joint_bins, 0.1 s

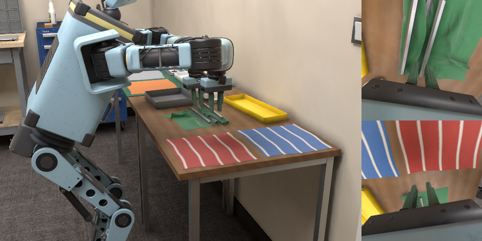R joints 129 43 -106 112 -86 79 -29, 472 -191 881, -1 0 -100, -99 -11 1, 23. L joints 114 22 -96 101 -100 83 -6, 487 52 832, 7 0 -100, -100 -7 -7, 17. Torso joints 377. Base. Camera -106 -1612 1381, 28 90 -34, 95 -30 -1

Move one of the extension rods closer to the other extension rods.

128 128 128 128 128 128 128 54 126 128 129 126 131 128 126 46 128 128 128 128
